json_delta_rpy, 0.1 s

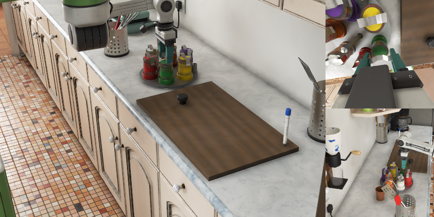R 715 259 1022, 0 0 -100, -3 -100 0, 59. Base. Camera -71 -1427 1824, 36 79 -49, 90 -43 -3

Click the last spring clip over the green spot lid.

{"arm": {"position": {"x": 0.0, "y": -0.1, "z": -7.1}, "grip": 0.53}}
